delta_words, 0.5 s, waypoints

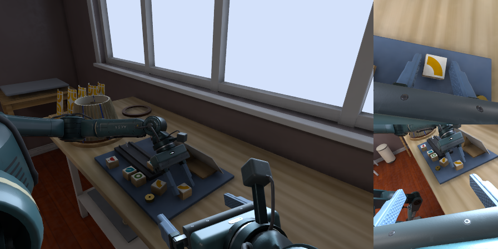R 19 278 280, -39 40 83, 91 2 42, 110. L -10 460 561, 43 74 -51, -76 0 -65, 49. Base. Camera 502, 0 41 91, 100 0 0

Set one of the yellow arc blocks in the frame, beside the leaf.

L down 1 tipaway 0 close 40 B500500500
